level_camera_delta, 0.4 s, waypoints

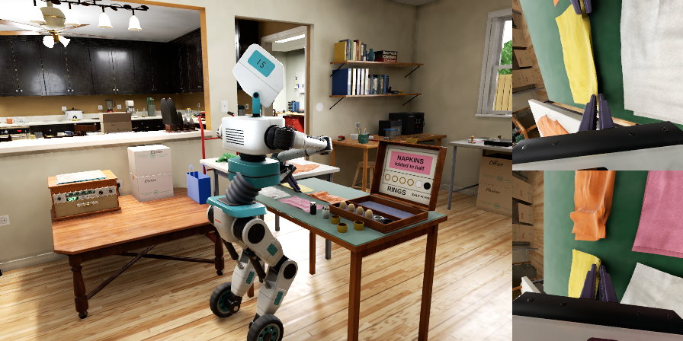R 235 556 1998, 52 80 31, -69 60 -41, 8. L 137 556 2161, 52 80 31, -68 60 -41, 6. Base. Camera 578, 0 21 98, 100 2 0

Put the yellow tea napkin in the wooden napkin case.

R498497499499500500510 L498497499500500500512
